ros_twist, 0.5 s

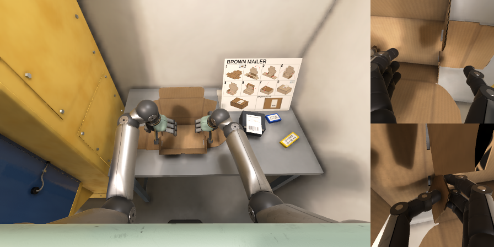R 637 -100 890, 40 20 -89, -11 98 17, 0, tips 0 5 135, 23 26 147, 0 18 145, -23 24 147. L 568 111 968, 27 -9 -96, 1 100 -9, 111, tips 0 64 145, 23 -63 147, 0 -64 147, -23 -64 147. Base. Head 0 54. Camera 127 -1 1643, 58 0 -81, 0 -100 0

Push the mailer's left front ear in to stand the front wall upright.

right_twist: {linear: {x: 0.000, y: 0.002, z: 0.001}, angular: {x: 0.00, y: 0.00, z: 0.00}}
right_gripper: {position: 0.000}
right_thumb: {thumb_x: 0.000, thumb_y: 0.000, thumb_z: 0.000}
right_index: {index_x: 0.000, index_y: 0.000, index_z: 0.000}
right_middle: {middle_x: 0.000, middle_y: 0.000, middle_z: 0.000}
right_ring: {ring_x: 0.000, ring_y: 0.000, ring_z: 0.000}
left_twist: {linear: {x: -0.062, y: 0.033, z: 0.034}, angular: {x: -0.20, y: -0.51, z: -0.07}}
left_gripper: {position: 0.112}
left_thumb: {thumb_x: 0.000, thumb_y: 0.000, thumb_z: 0.000}
left_index: {index_x: 0.000, index_y: -0.002, index_z: -0.001}
left_middle: {middle_x: 0.000, middle_y: 0.000, middle_z: 0.000}
left_ring: {ring_x: 0.000, ring_y: 0.000, ring_z: 0.000}
cmd_vel: {linear: {x: 0.000, y: 0.000}, angular: {z: 0.000}}
head: {pan: 0.00, tilt: 0.00}
